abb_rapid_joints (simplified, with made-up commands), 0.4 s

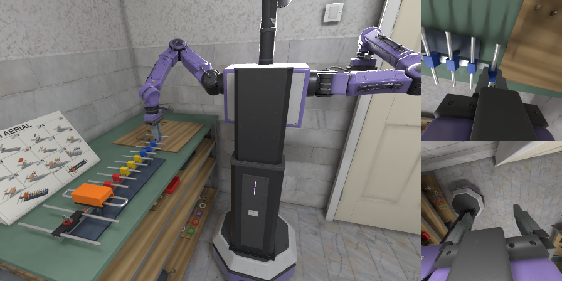R joints 80 104 126 123 -16 -144 79, 321 -442 1067, 0 0 -100, 0 -100 0, 94. L joints 138 44 -113 133 92 -69 -69, -103 498 896, 0 0 -100, 100 3 0, 17. Torso joints 706. Base. Camera -890 -49 1315, 84 29 -45, 29 -95 -5
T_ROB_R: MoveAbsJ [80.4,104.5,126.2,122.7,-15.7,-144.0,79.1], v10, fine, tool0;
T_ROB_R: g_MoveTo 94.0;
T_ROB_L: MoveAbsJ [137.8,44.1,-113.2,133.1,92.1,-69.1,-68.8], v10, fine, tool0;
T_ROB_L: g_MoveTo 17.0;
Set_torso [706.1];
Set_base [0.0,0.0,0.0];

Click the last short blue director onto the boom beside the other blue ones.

T_ROB_R: MoveAbsJ [80.4,104.5,126.1,122.7,-15.8,-143.9,79.1], v10, fine, tool0;
T_ROB_L: MoveAbsJ [137.9,44.4,-113.2,132.9,92.3,-68.9,-69.0], v10, fine, tool0;
T_ROB_L: g_MoveTo 0.0;
